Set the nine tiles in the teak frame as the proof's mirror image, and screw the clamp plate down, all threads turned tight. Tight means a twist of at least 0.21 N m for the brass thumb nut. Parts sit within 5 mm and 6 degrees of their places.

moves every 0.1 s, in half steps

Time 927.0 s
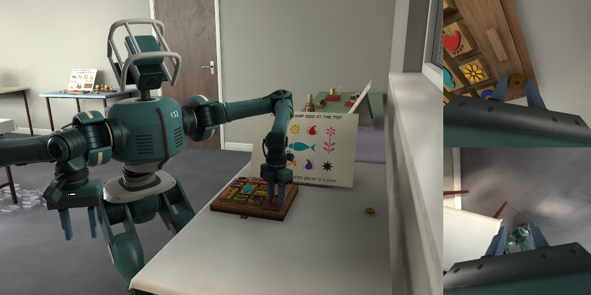C517 R412609435500600500401500490046e346567467 L539640532500600501565501424036e555565602

L500498498500388498500
L500500500502388500500
L500502500500390500500e500496500
L500500500500390500500
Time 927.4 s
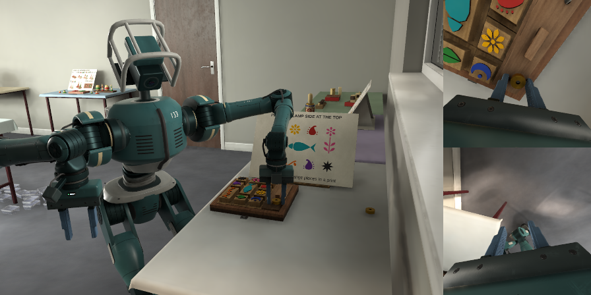C517 R412609434500600500401500490046e346567467 L540640531500600500600500498036e555565602

L500500500502388500500
L502500500502388500500e498492496
L500500500500390498500
L500498500500388498500
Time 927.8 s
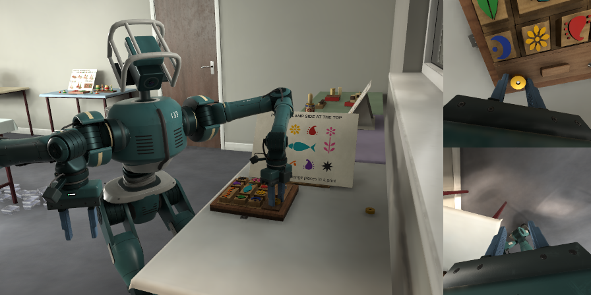C517 R412609435500600500401500490046e346567467 L540640531500600500568500573036e555563601

L500500500500388500500
L500502500500388500500e500498500
L500500500502388500500
L500500500502390500500
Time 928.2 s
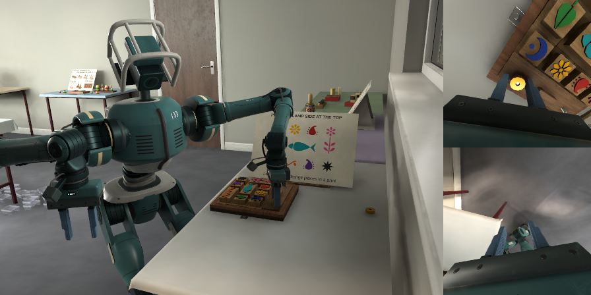C517 R412609435500600500401500490046e346567467 L540640531500600501489499599036e555563601

L500500500500390500500e498492498
L500500500500388500500
L500498500500414500482
L500500500500458500500
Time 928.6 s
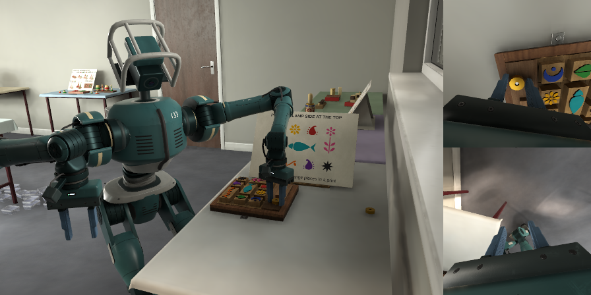C517 R412609435500600500401500490046e346567467 L540639531500600500423500564032e554562601

hold
hold
L500500500500526500500
L500500500500572500500
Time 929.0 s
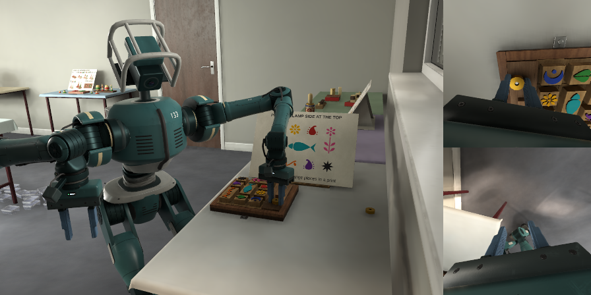C517 R412609435500600500401500490046e346567467 L540639531500600500425500566027e554563601

L500502500500602500500e500498498
L500502500500610500500
L500502498500612500500
L502502498498612502500
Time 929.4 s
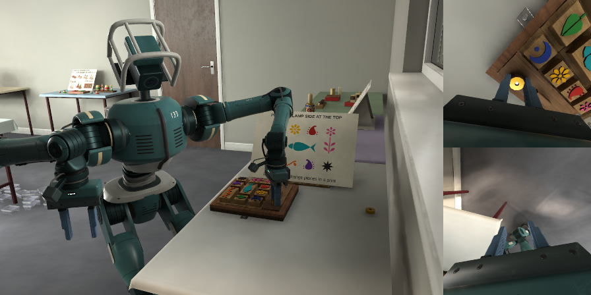C517 R412609435500600500401500490046e346567467 L539640532500600501496499600027e555563601

L502502498498610502500e500502502
L502502496498610500500
L502502496498612500500
L500502494498612500500
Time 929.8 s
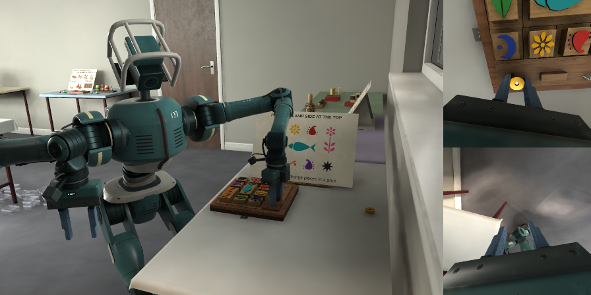C517 R412609435500600500401500490046e346567467 L540640532500600501572499570027e555564602

L500502494498612500500e500500498
L500502494498612502500
L498502494498612502500
L498502494498612502500
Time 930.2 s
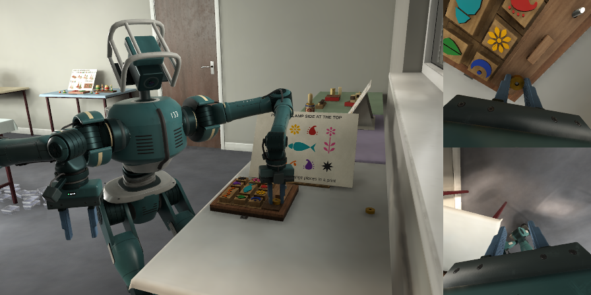C517 R412609435500600500401500490046e346567467 L540640532501600501600499493027e555565602

L498502494498612502500e500500498
L496502494498612502500
L496502494498612504500
L494502494498612504500e500502498
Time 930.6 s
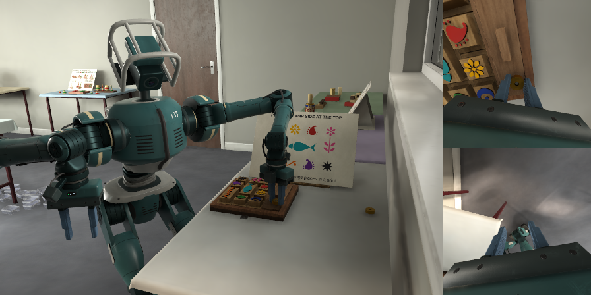C517 R412609435500600500401500490046e346567467 L540640532501600501561500421027e555565602

L494502494500612504500
L494502496500612502500
L494502496500612502500
L494502496500612502500e500498496
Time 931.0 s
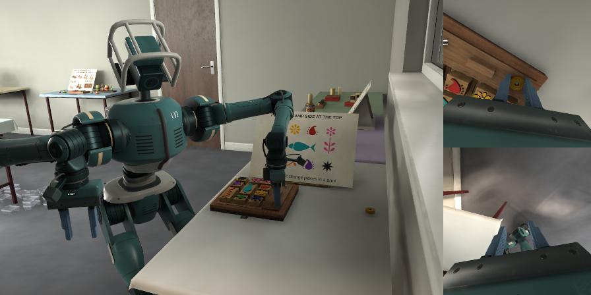C517 R412609435500600500401500490046e346567467 L540640532501600500481501402027e555566602

L494502498500612502500
L494502498500612502500
L494502498500612502500
L494502500500612502500e500500498
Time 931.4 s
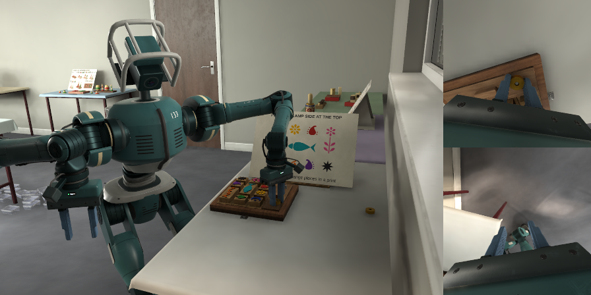C517 R412609435500600500401500490046e346567467 L540640531501600500414501449027e555567602

L496502500500588502500
L496502500502542502500
L496502500502510502500
hold
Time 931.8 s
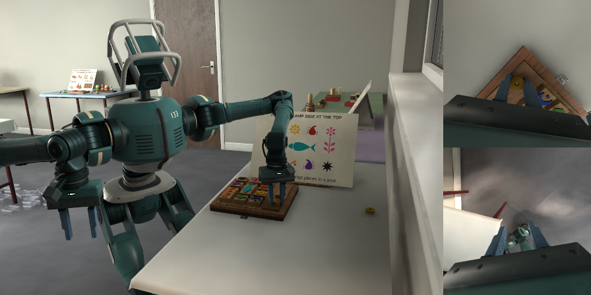C517 R412609435500600500401500490046e346567467 L540640531501600500401501487027e555566602

hold
L500500500500500500500
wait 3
L500500500500500500510
L500500500500500500509
hold
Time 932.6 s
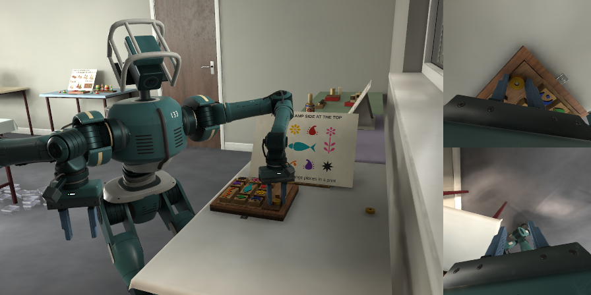C517 R412609435500600500401500490046e346567467 L540640531501600500401501487036e555566602

hold
L500500500500482502500
L498500500500438502500
L498502500502402500500
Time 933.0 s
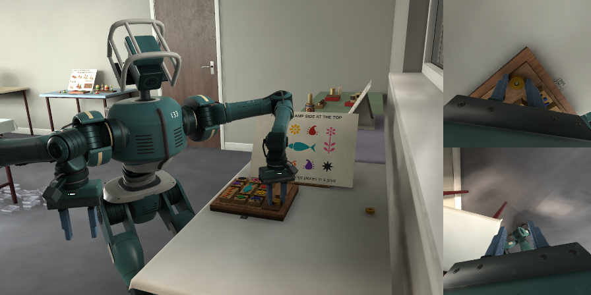C517 R412609435500600500401500490046e346567467 L540640531500600500406500466036e555567602

L498502502502392500500e500496500
L500500500500390500500
L500498500500388500500
L500500500500388500500e500498502
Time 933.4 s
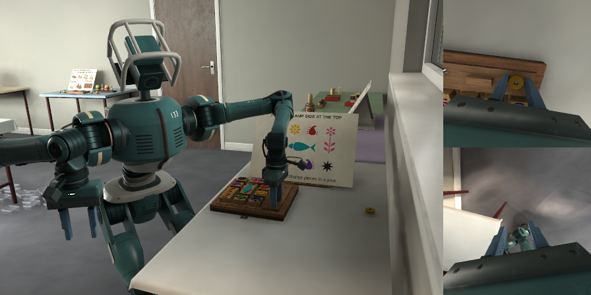C517 R412609435500600500401500490046e346567467 L540640531500600501462500408036e555567602

L500500500500388500500
L498500500500388500500e498494496
L500500500500388500500
L500500500500390500500
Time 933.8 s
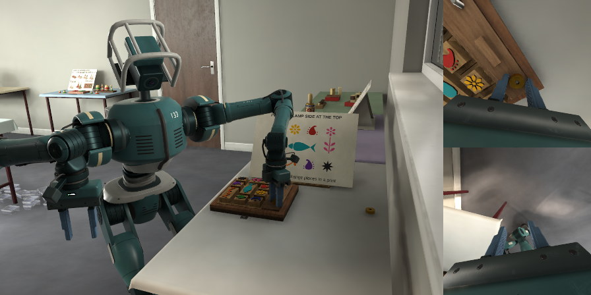C517 R412609435500600500401500490046e346567467 L540640531500600500544500410036e555566602

L500500500500390500500
L500500500502388500500e500494496
L500500500502388500500
L500500498500388500500
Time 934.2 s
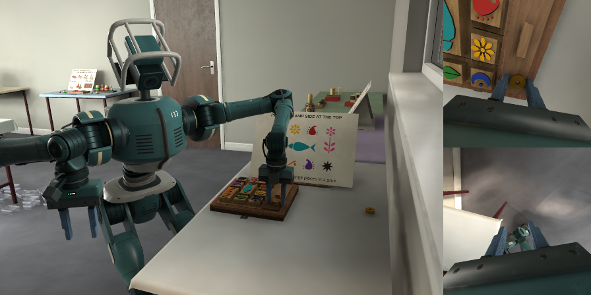C517 R412609434500600500401500490046e346566467 L540640531500600501596500473036e555565602

L500500500500388500500e498496498
L500500500500388500500
L500500500500390498500
L500500500502390500500
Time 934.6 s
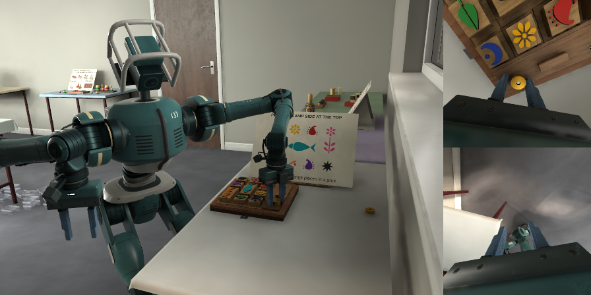C517 R412609435500600500401500490046e346567467 L540640531500600500584500554036e555565602

L500500500502388500500e500494498
L500500500500388500500
L500500500500390500500
L500500500502388500500e500494500
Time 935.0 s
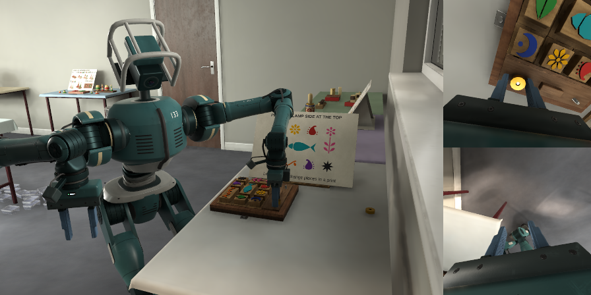C517 R412609435500600500401500490046e346567467 L540640531500600500515500599036e555564602

L500500500502388500500
L500500500500388498500
L500502502500388500500e498494498
L500500500500406500482
